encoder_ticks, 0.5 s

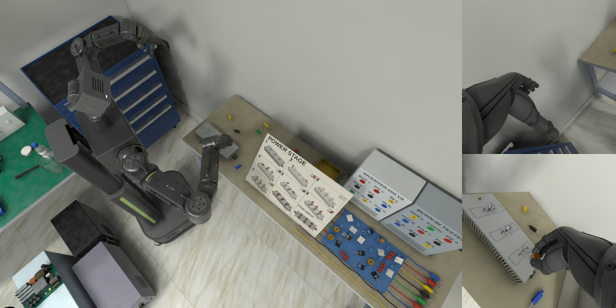R joints 88 74 -96 128 63 -53 38, 456 -225 103, -1 0 -100, 91 42 -1, 7, tips 14 31 103, 20 51 105, 6 51 105, -8 36 47, -18 35 43. L joints 144 79 -116 119 89 -81 40, 448 330 312, 0 0 -100, -100 0 0, 81, tips 13 10 103, 18 -89 104, 3 -90 105, -11 -90 102, -24 -88 86. Torso joints 681. Base. Camera 182 -810 1211, 22 42 -88, 82 -57 -7
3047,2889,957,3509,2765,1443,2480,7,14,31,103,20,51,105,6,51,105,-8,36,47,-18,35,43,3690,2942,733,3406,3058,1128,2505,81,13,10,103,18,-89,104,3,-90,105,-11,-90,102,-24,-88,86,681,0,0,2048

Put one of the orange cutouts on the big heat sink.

3040,2833,968,3500,2641,1318,2755,0,16,49,95,18,40,101,5,44,101,-9,36,47,-18,35,42,3691,2942,734,3406,3059,1127,2505,81,13,10,103,18,-89,104,3,-90,105,-11,-90,102,-24,-88,86,681,0,0,2048
